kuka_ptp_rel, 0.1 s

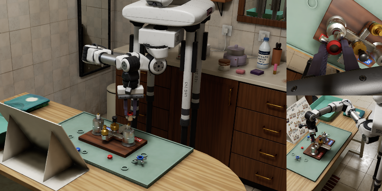R joints 51 102 -79 109 -75 96 31, 697 41 191, 0 1 -100, 49 -87 -1, 27. Torso joints 606. Base. Camera 2271 661 935, -88 -31 -36, -35 94 3

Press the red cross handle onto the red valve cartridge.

PTP_REL {A1 0.19, A2 -0.07, A3 -0.07, A4 0.06, A5 -0.09, A6 -0.10, A7 -0.16}
GRIP(14.6)
